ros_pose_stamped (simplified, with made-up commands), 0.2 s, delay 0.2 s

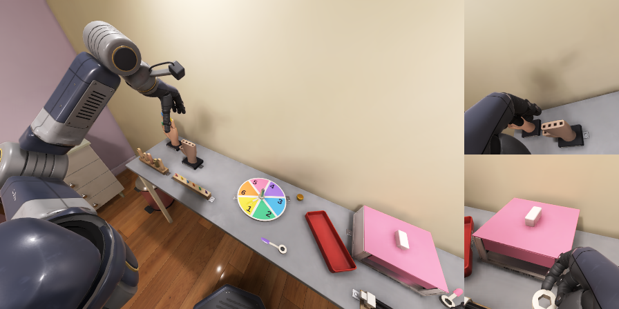R 257 -488 95, 12 54 -83, 97 -23 -1, 14, tips 18 26 107, 18 66 108, 7 44 65, -10 42 58, -21 41 53. L 485 336 395, 0 0 -100, -99 -16 0, 96, tips 15 12 123, 21 -106 124, 4 -106 125, -13 -107 122, -28 -104 102. Base. Camera 111 24 655, 70 22 -68, 30 -95 0
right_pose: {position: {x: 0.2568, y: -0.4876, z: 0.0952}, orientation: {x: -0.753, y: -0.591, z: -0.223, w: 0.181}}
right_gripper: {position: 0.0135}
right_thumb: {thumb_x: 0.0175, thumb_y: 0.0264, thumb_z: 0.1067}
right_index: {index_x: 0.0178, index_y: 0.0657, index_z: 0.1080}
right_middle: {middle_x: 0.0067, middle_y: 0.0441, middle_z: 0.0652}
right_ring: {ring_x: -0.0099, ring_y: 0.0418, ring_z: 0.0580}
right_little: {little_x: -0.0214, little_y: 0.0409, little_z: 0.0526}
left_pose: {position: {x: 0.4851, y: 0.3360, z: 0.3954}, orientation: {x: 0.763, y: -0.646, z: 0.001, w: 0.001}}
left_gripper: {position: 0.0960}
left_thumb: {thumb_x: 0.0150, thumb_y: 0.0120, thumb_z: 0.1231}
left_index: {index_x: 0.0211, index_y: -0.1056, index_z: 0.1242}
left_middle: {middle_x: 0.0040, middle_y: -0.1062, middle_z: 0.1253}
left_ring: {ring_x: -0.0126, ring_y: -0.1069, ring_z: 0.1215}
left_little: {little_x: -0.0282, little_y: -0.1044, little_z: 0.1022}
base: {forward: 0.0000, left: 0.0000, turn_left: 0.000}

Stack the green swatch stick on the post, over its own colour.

right_pose: {position: {x: 0.3173, y: -0.4059, z: 0.1017}, orientation: {x: -0.807, y: -0.519, z: -0.234, w: 0.152}}
right_gripper: {position: 0.0000}
right_thumb: {thumb_x: 0.0177, thumb_y: 0.0324, thumb_z: 0.1037}
right_index: {index_x: 0.0188, index_y: 0.0567, index_z: 0.1039}
right_middle: {middle_x: 0.0067, middle_y: 0.0448, middle_z: 0.0635}
right_ring: {ring_x: -0.0101, ring_y: 0.0424, ring_z: 0.0563}
right_little: {little_x: -0.0213, little_y: 0.0417, little_z: 0.0519}
left_pose: {position: {x: 0.4852, y: 0.3362, z: 0.3952}, orientation: {x: 0.763, y: -0.646, z: 0.002, w: 0.002}}
